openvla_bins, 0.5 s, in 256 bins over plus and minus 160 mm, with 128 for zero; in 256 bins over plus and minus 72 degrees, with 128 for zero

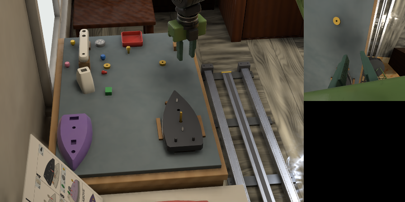R 110 -141 1632, 1 76 65, 91 -28 32, 33. Base. Camera 1054, 0 -76 -65

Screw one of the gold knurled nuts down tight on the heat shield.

139 106 203 128 115 117 80 128 128 128
